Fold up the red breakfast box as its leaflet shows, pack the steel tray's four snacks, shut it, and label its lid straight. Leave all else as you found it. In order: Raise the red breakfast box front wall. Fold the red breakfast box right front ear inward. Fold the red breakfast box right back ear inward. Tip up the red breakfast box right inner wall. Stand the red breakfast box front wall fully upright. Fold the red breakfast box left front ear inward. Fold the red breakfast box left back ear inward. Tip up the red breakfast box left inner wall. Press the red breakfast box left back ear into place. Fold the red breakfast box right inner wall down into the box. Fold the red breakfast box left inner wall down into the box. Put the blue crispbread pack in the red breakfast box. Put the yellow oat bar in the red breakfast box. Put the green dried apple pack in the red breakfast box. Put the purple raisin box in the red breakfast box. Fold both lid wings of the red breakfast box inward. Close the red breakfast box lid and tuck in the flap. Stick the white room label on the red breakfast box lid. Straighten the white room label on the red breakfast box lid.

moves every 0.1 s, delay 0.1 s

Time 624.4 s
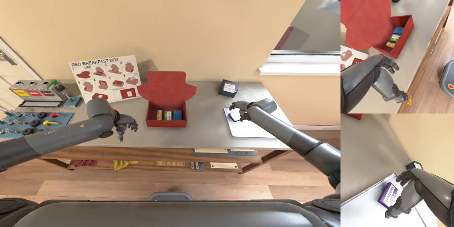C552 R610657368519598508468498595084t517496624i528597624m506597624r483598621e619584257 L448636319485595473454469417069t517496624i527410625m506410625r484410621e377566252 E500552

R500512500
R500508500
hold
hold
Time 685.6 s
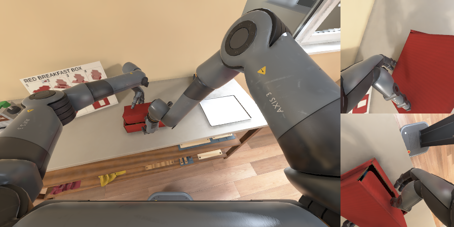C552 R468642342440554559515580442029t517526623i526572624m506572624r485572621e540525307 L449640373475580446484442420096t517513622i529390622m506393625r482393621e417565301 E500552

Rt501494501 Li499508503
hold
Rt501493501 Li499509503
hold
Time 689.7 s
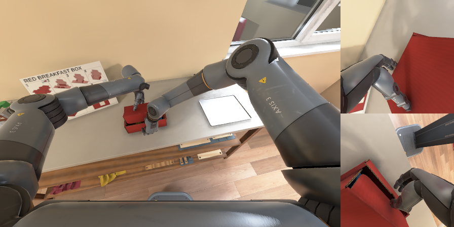C552 R467645341443560556515574435030t517523623i526569624m506569625r485570621e550539311 L451642372481586453490451414096t517513622i529394623m506393625r482393621e411566298 E500552

R500501500497500500500t501510498i500495499m500497499e513517502 L500502497506498499500
R500502499496501499500t502518496i499491498m500494499e508514502 L500503496508497499500
R500503499495501499500t503526491i499485496m500492497 L500504496508497499500
R500504499496500499500t502517494i499489497m500494498 L500504496506498500500
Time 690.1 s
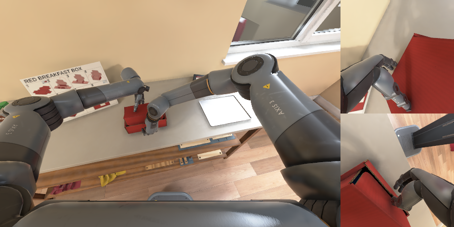C552 R468646341443562554515572432017t517533621i525565623m506567624r485569621e555546311 L451643372482589459492457410096t517514622i529394623m506393625r482393621e408567296 E500552

Rt499485504i501507502m500504501 L501501499503499500500
Lt501499500
Rt499481506
Rt499489503
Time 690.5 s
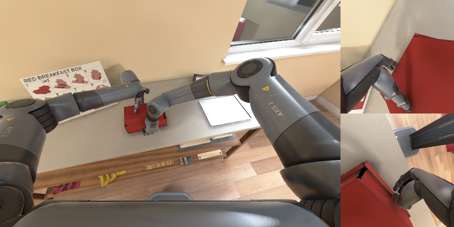C552 R468647341444565552516569430014t518535621i525564624m506566624r485569621e555548311 L451643371483591463493462408096t517514621i529394623m506393625r482393621e406567294 E500552

Rt499491502 Lt501499501
Rt499491501
Rt499491501
Rt499491501 L500501499501500500500
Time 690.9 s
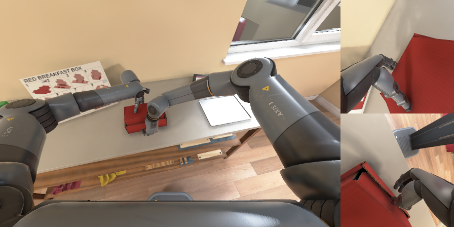C552 R468647340444565551516569430022t517529623i525567624m506568624r485569621e555548311 L451643371483591463493461408096t517513622i529394623m506393625r482393621e406567294 E500552

Rt499491501
hold
Lt501499501
hold
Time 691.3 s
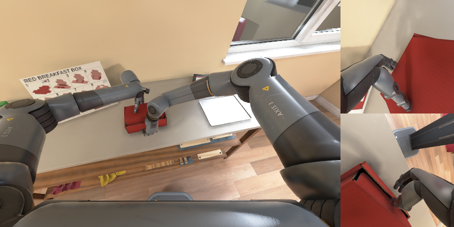C552 R468647340444565551516569430025t517526623i525568624m506568624r485569621e555548311 L451643371483592463494462408096t517513622i529393623m506393625r482393621e406567294 E500552

hold
R501497496
R503494488t500493501 Lt500498501
R507490484t500494501 L502501499502496500500i500502501
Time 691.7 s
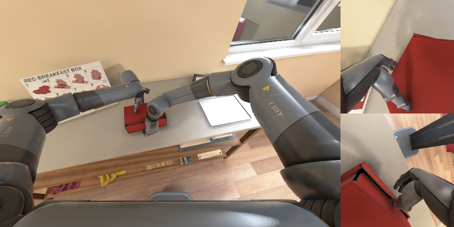C552 R468647340444565551516569430027t516524623i525568624m506568624r485569621e555547311 L451643371483592463494462408096t517514621i529393623m506393625r482393621e406567294 E500552

R512487486t501499501 L504503498506490500500
R520481494t500505500 L505504497509487500500
R530474503 L505505497512487501500t502498501
R531474507t500505499 L504507497514489502500i500499500e493505493
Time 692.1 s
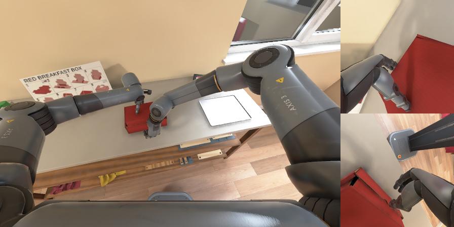C552 R474641335444565552516570430031t517521624i525568624m506568624r485569621e561540311 L453644370488594468504468405096t516513622i529395624m506393625r482393621e405568293 E500552

R525479507e526484493 L503507497515492502500t503498501
R514488504 L502506498511496501500
R505495502 L500504499505498500500
L499501500502499500500
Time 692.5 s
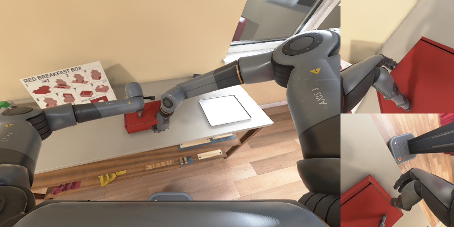C552 R484632337444565552516570430026t517526624i525568624m506568624r485569621e571533308 L454646370488598484516486402096t516512622i529394623m506393625r482393621e401570290 E500552

L500501501t503498501
hold
Lt503498501
L499496500500501500500
